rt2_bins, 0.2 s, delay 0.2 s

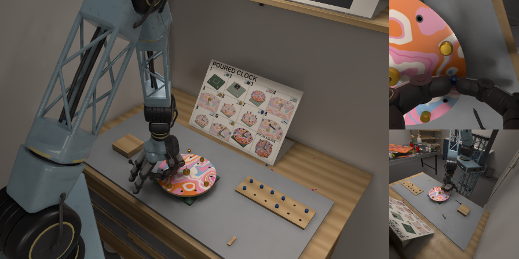R 422 332 924, 0 0 -100, -100 3 0, 4, tips 0 -16 158, 30 99 175, 0 12 160, -30 99 175. Camera 164 -516 1778, 32 74 -59, 92 -39 2

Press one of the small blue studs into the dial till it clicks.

0 128 128 124 128 128 128 254 128 128 128 128 128 128 128 128 128 128 128 128
